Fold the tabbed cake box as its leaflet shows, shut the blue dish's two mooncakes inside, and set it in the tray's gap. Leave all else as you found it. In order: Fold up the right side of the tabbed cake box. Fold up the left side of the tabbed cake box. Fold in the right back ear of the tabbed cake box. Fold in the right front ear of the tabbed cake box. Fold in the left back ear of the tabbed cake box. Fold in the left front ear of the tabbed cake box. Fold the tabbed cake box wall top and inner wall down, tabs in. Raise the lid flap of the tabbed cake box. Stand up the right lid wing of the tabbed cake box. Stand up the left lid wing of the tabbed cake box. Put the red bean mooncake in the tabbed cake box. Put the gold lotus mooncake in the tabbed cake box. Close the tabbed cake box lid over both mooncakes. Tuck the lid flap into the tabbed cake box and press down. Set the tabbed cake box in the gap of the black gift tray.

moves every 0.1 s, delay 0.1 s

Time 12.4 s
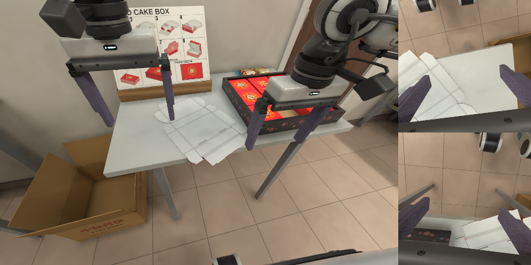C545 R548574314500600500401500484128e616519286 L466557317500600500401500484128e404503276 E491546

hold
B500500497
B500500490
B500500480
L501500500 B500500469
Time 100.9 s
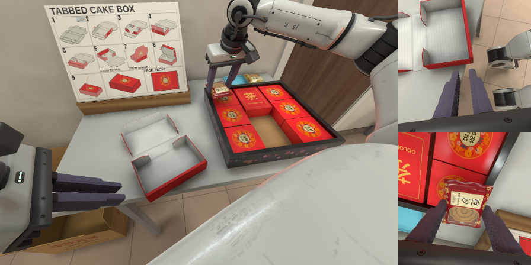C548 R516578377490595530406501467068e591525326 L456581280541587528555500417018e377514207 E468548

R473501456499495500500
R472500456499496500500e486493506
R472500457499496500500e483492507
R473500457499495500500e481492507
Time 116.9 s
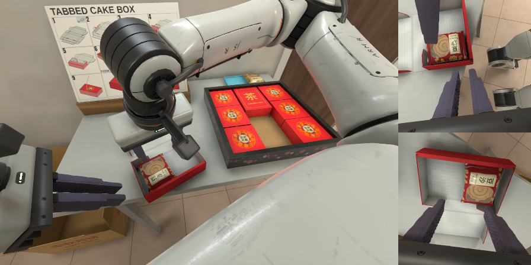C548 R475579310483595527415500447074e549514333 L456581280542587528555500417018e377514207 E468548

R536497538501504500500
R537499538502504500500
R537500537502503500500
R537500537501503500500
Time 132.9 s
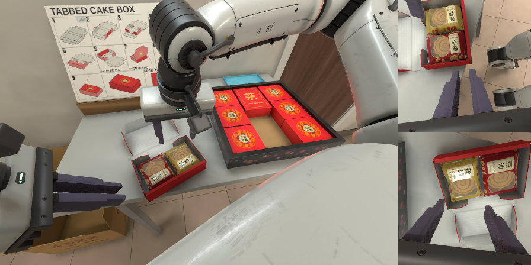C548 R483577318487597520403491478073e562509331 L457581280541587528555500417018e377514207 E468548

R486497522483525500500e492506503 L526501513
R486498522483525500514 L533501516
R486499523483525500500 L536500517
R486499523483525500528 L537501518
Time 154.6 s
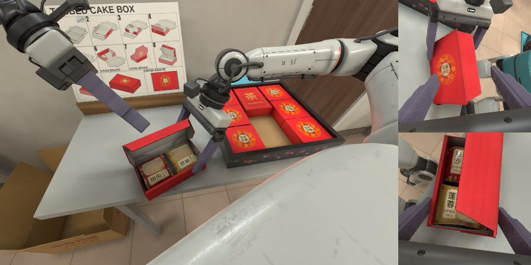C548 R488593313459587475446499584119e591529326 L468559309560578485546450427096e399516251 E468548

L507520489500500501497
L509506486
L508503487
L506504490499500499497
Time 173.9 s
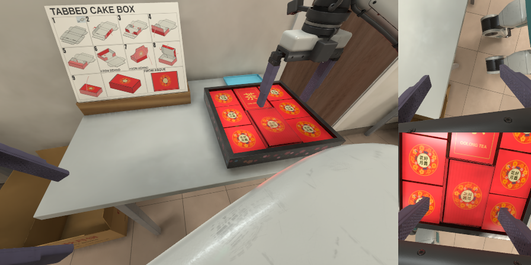C548 R560565340500600500598500518128e616532304 L442568269522597514554500416128e379504202 E468548

hold
hold
hold
hold
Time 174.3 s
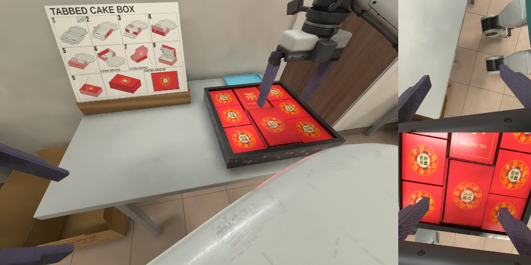C548 R560565340500600500598500518128e616532304 L442568269522597514554500416128e379504202 E468548

done
